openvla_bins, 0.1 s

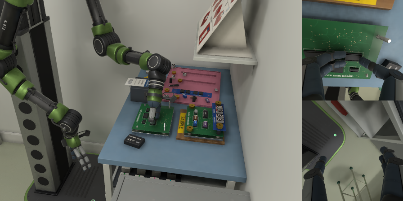R -321 276 1293, 22 91 34, 60 15 -79, 126, tips 0 -75 146, 12 74 147, -12 74 147. L 10 87 1179, -4 87 49, -18 47 -86, 27, tips 0 22 129, 12 -22 131, -12 -22 131. Base. Camera 1503, 2 -86 -51

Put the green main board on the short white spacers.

128 128 128 128 128 128 255 128 128 128 128 128 128 128 128 128 128 127 128 128 128 128 59 128 131 129 128 126 128 128 126 128 128 128 128
